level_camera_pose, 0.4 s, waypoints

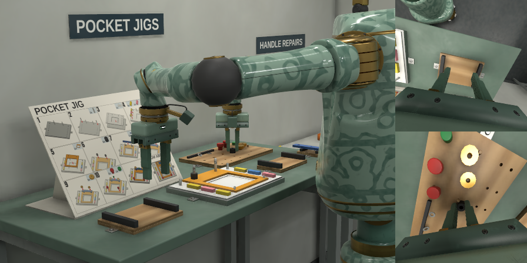R 112 447 2030, 0 100 0, 100 0 -6, 18. L -102 352 1357, 0 100 0, -63 0 -78, 50. Base. Camera 479, 0 19 98, 100 2 0
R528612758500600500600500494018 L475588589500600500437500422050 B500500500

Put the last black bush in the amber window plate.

R528607756500600500600500494000
